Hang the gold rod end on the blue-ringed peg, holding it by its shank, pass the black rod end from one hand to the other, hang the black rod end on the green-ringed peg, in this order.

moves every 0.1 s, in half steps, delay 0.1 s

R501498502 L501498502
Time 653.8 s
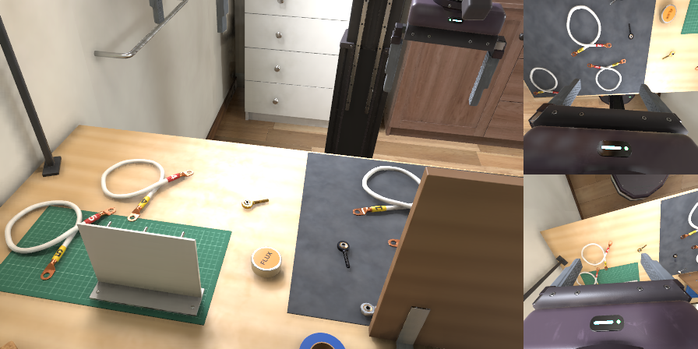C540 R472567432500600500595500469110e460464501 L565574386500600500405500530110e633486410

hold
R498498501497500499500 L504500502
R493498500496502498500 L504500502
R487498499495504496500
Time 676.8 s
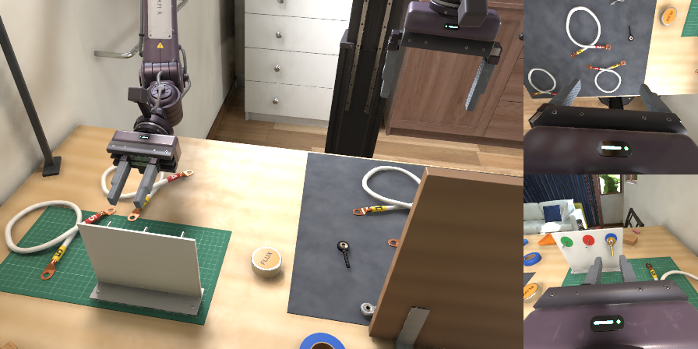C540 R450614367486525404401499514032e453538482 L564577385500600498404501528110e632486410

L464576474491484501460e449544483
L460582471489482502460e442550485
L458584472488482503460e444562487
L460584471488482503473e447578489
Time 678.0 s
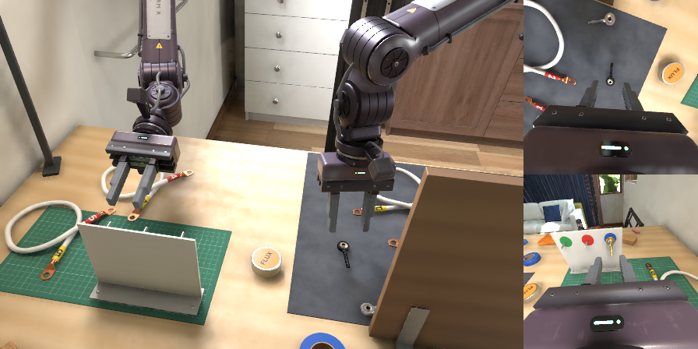C540 R450614367486525404401499514032e453537482 L540629368501598479400500495044e602530410

hold
hold
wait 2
L504498502
L505498504
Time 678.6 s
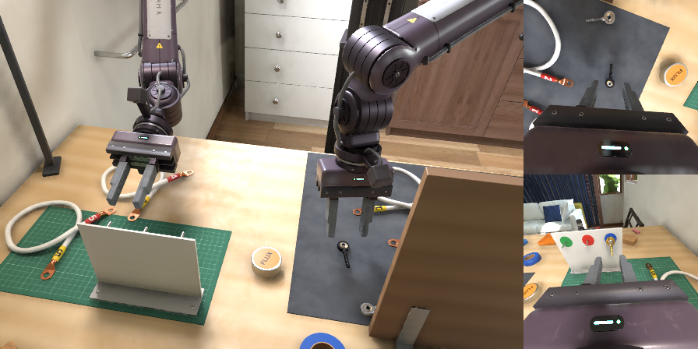C540 R450614367486525404401499514032e453537482 L541630368501598479400500495044e602531410

hold
L505498504
L504498502
hold
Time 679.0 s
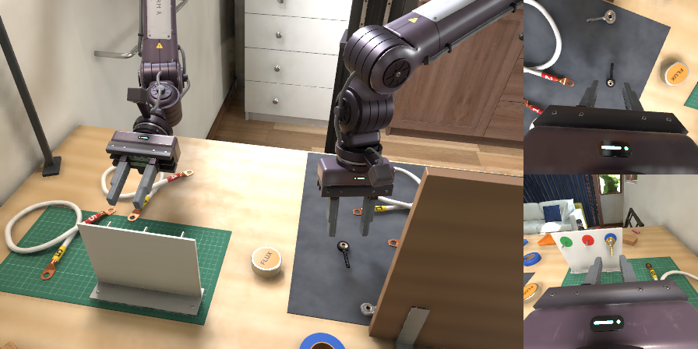C540 R450614367486525404401499514032e453537482 L541630368501598479400500495044e603531410

L504500502500500500497
L504508502
L503516501
L503522501
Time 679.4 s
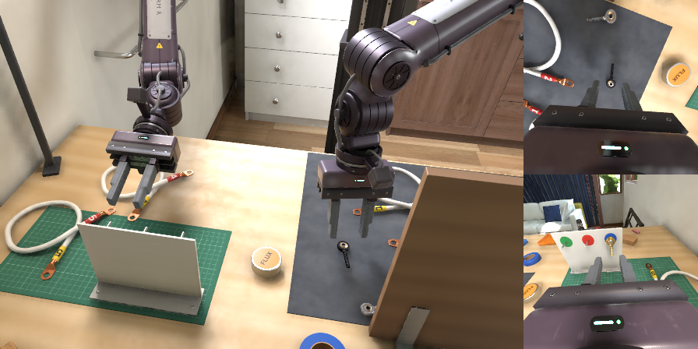C540 R450614367486525404401499514032e453537482 L541632368501598479400500495041e602532410

L503526501500500500497
L503524501
L502520503
L504514502
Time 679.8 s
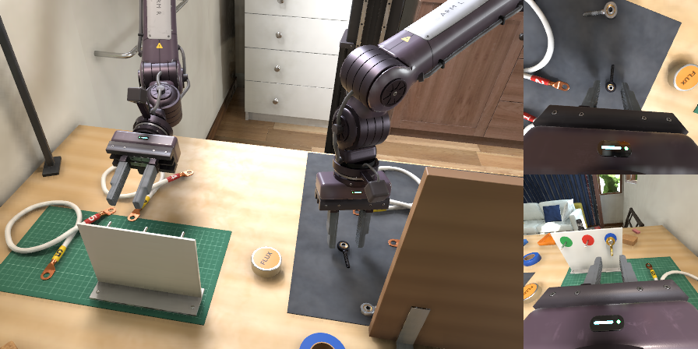C540 R450614367486525404401499514032e453537482 L541638368501598479400500495038e600536412

L504510502
hold
hold
L503498501498500501462
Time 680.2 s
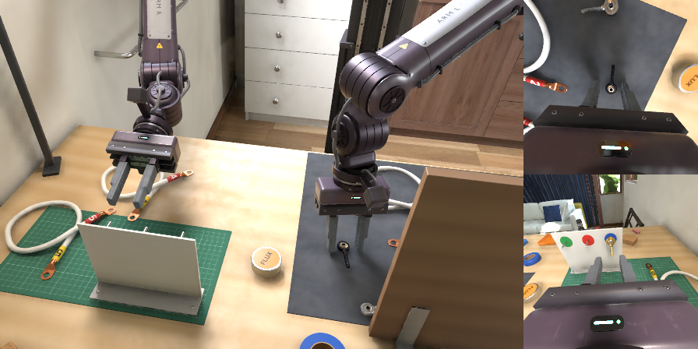C540 R450614367486525404401499514032e453537482 L541639368501598479400500495038e599537412

hold
hold
hold
hold
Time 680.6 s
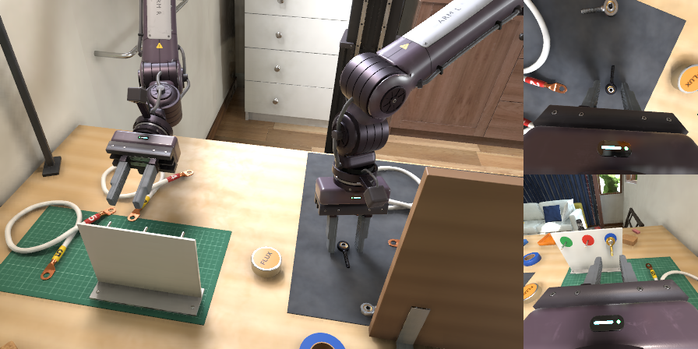C540 R450614367486525404401499514032e453537482 L541639368501598479400500495024e600537412

hold
L502496503
L502484503
L504470502
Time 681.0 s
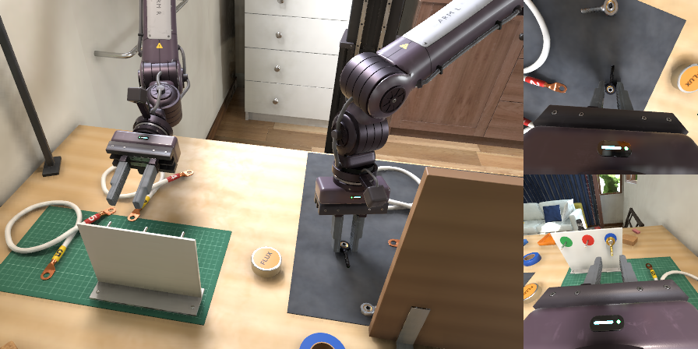C540 R450614367486525404401499514032e453537482 L541639368501598479400500495020e600537412

L504458502
L504454502
L504458502e500476493
L503466501
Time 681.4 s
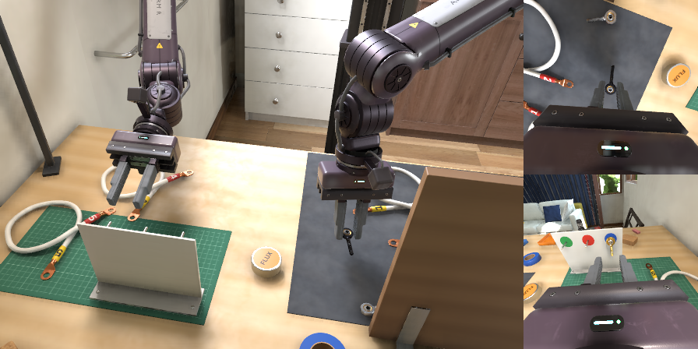C540 R450614367486525404401499514032e453537482 L541629368501598479400500495020e603531409

L502480503
hold
L503498501
L503498501
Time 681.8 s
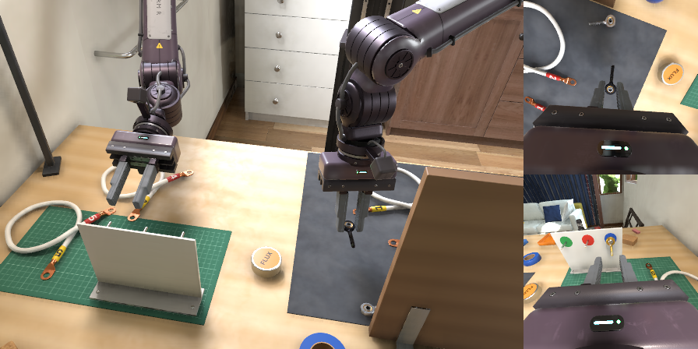C540 R450614367486525404401499514032e453537482 L541627368501598479400500495020e604530409

R505496504498498501500 L501496504502498503500
R519488511492486510500e501512509 L490488514507498515500
R536480522488474522500e498514516 L478478524511496528500e552516492
R552470533482464531500 L470466534516494542500e577526493
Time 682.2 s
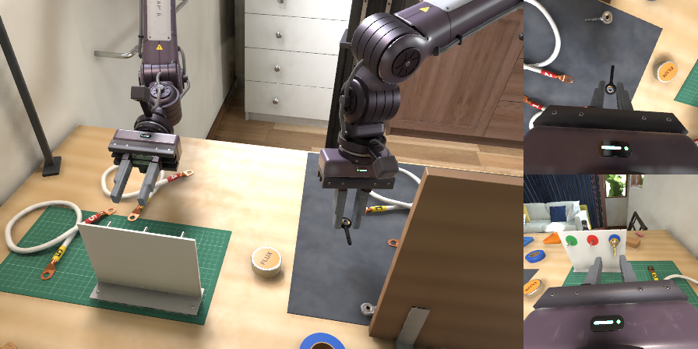C540 R454612369494520402400492504032e452539484 L538624370491598484401489493020e610531408

R565464541478456536500e496510517 L461456540519494552500e587536501
R570464545477452539500e495514525 L456450543523494557500e583552513
R568466546476450540500e495510525 L455448541524492559500e575558523
R568464546476450540500e495502515 L454448539523492557500
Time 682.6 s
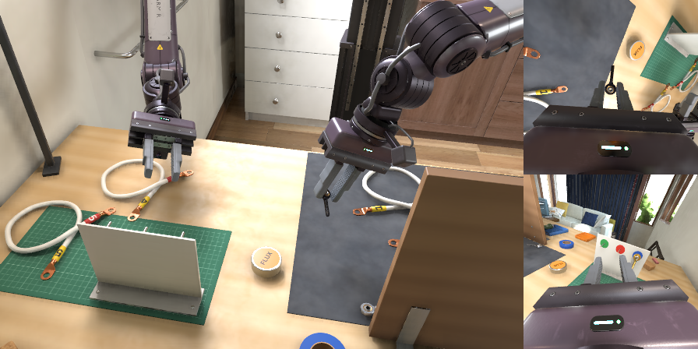C540 R468604379526506404411462474032e450540490 L528614379452588497414453483020e630541410

R570466550476450540500e494490506 L455446541521492558500
R570466550474448541500e493486504 L455444541522492560500
R572470551476448540500e491478501 L458442542522492560500
R570470550477450539500e489470502 L460442541524494559500
